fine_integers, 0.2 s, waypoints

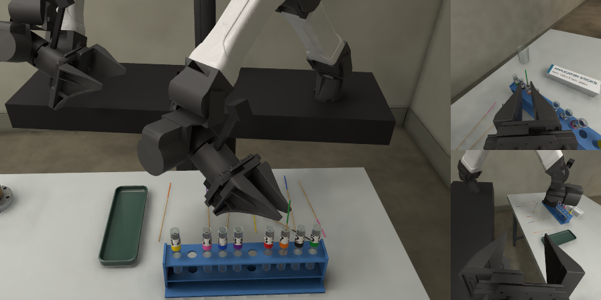R 248 -150 179, 29 87 -39, 95 -30 4, 75. L 529 164 127, 58 68 -46, 76 -65 -2, 18. Camera 964 113 537, -81 -5 -58, -7 100 1
24751,-15041,17928,-17604,-13260,-11994,7500,52908,16359,12659,-21483,-9719,-12991,1759

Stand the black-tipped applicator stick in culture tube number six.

24758,-15030,17926,-17600,-13262,-11991,7500,51386,14517,14042,-21487,-9739,-12966,1759
